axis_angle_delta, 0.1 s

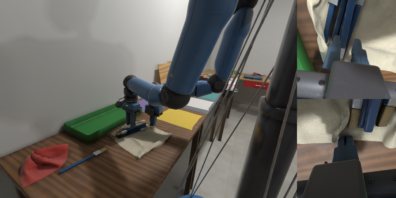R 412 -100 14, 1 -1 -100, 100 1 1, 2. L 469 39 62, -1 1 -100, -97 23 1, 23. Base. Camera -2 626 456, 50 -80 -32, -84 -54 4

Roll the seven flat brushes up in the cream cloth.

right position: 0.0 0.0 0.0; rotation: -0.46 0.89 0.02 0.1; gripper: 0.6
left position: 0.0 -0.1 -0.8; rotation: -0.79 -0.60 -0.10 0.2
base: 0.0 0.0 0.0
